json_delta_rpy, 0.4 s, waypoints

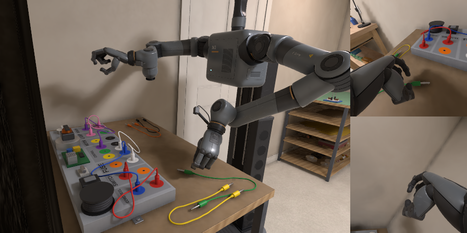R 683 -100 346, 72 -25 -65, 61 -23 76, 9, tips 18 28 108, 26 65 108, 6 44 75, -13 40 67. L 414 291 38, 32 -28 -91, -46 -88 11, 9, tips 17 -29 107, 25 -64 109, 6 -44 75, -13 -40 67. Base. Camera 762 864 408, -40 -87 -28, -91 41 4

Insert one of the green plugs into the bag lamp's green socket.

{"right": {"position": {"x": 0.0, "y": -0.1, "z": 0.1}, "thumb": {"thumb_x": 0.1, "thumb_y": -0.1, "thumb_z": 0.6}, "index": {"index_x": -0.2, "index_y": 0.0, "index_z": 0.0}, "middle": {"middle_x": 0.0, "middle_y": 0.0, "middle_z": -0.1}, "ring": {"ring_x": -0.3, "ring_y": 0.3, "ring_z": 0.4}}, "left": {"position": {"x": 9.5, "y": -5.4, "z": -44.9}, "rotation": {"roll": 0.1, "pitch": 0.0, "yaw": 0.4}, "thumb": {"thumb_x": -0.1, "thumb_y": 0.2, "thumb_z": 0.1}, "index": {"index_x": -0.2, "index_y": -0.1, "index_z": 0.1}, "middle": {"middle_x": 0.0, "middle_y": -0.1, "middle_z": -0.4}, "ring": {"ring_x": -0.2, "ring_y": 0.4, "ring_z": -0.4}}}
